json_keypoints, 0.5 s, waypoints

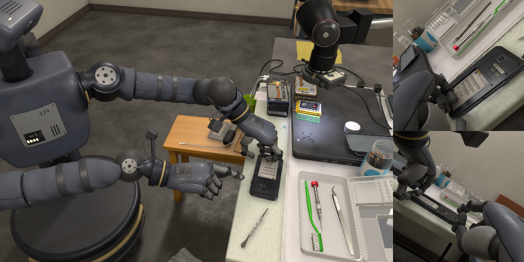R 570 331 14, 23 53 -82, 55 62 56, 0, tips 33 78 94, 29 110 122, 5 40 64, -10 38 59, -22 37 54. L 541 487 1, 7 6 -100, -79 -60 -10, 16, tips 17 -25 106, 17 -68 107, 6 -44 74, -10 -40 66, -21 -39 60. Camera 960 58 624, -65 36 -66, 50 86 -2
{"right": {"points": [542.7, 267.6, 111.8, 564.8, 324.6, 8.0, 575.8, 337.1, 19.1], "thumb": [32.8, 77.6, 94.4], "index": [29.2, 110.4, 121.6], "middle": [5.4, 39.8, 63.7], "ring": [-9.8, 37.8, 58.7], "little": [-21.7, 37.2, 54.4]}, "left": {"points": [531.7, 479.9, 120.6, 526.5, 476.4, -0.5, 554.7, 497.8, 2.9], "thumb": [17.0, -25.4, 106.4], "index": [17.1, -68.3, 107.2], "middle": [6.1, -43.7, 74.3], "ring": [-9.9, -40.2, 66.1], "little": [-21.3, -39.3, 59.8]}}

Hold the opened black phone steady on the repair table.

{"right": {"thumb": [33.0, 77.7, 95.1], "index": [29.3, 110.3, 121.6], "middle": [5.4, 39.7, 64.1], "ring": [-9.8, 37.9, 58.6], "little": [-21.9, 37.3, 54.9]}, "left": {"points": [532.0, 480.4, 109.9, 526.7, 476.7, -11.3, 555.2, 498.4, -7.8], "thumb": [17.0, -25.6, 106.5], "index": [16.4, -68.4, 109.2], "middle": [6.0, -43.7, 74.7], "ring": [-10.2, -40.2, 66.4], "little": [-20.6, -38.6, 59.7]}}
